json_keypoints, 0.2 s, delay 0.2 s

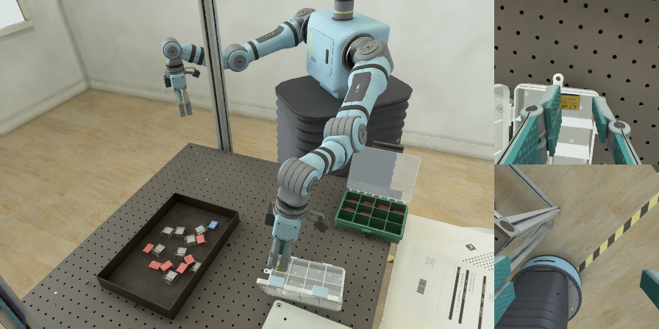R 553 -212 891, 0 0 -100, 0 -100 0, 120. L 472 543 853, 16 -4 -99, -51 -86 -5, 33. Camera 669 1039 1519, -22 -77 -60, -95 32 -7
{"right": {"points": [552.9, -212.2, 1010.8, 552.7, -142.3, 890.7, 552.7, -282.3, 890.8]}, "left": {"points": [452.6, 547.7, 971.3, 458.7, 520.7, 851.6, 485.7, 565.8, 854.4]}}

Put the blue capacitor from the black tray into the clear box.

{"right": {"points": [552.9, -212.4, 1010.8, 552.8, -142.4, 890.8, 552.8, -282.4, 890.8]}, "left": {"points": [468.5, 516.0, 981.0, 482.3, 490.2, 862.0, 495.6, 538.1, 863.5]}}
